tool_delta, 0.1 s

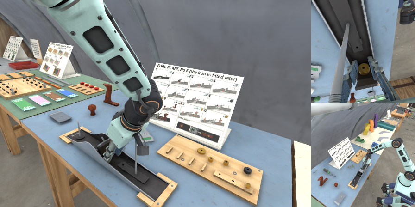R -125 387 445, -39 87 30, -60 1 -80, 33. Base. Camera 423, 2 41 91, 100 -4 0

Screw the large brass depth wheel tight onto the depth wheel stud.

R498496499498501500500 B500500500
